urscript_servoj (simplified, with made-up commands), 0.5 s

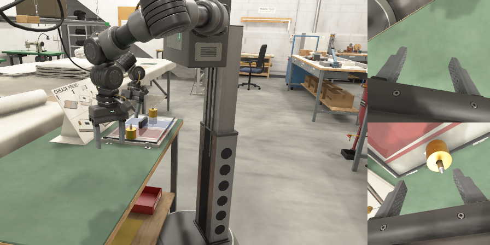R joints 74 24 -123 134 -54 -55 142, 317 -132 141, 24 24 -94, -70 71 0, 76. L joints 93 51 -117 109 -66 -6 75, 458 368 207, 0 0 -100, 95 32 0, 69. Torso joints 927. Base. Camera 533 1229 553, -33 -89 -31, -94 34 3
right: servoj([1.2886, 0.4167, -2.1534, 2.3446, -0.9469, -0.9638, 2.4782])
right: rq_move(78)
left: servoj([1.6174, 0.8885, -2.0405, 1.8993, -1.1504, -0.1067, 1.3028])
left: rq_move(95)
set_torso([0.927])
set_base([0.000, 0.000, 0.0000])

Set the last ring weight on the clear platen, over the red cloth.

right: servoj([1.4458, 0.5590, -2.1126, 2.4307, -0.9721, -0.8072, 2.4459])
left: servoj([1.6172, 0.8899, -2.0406, 1.8970, -1.1493, -0.1054, 1.2993])
set_base([0.000, 0.000, -0.0002])
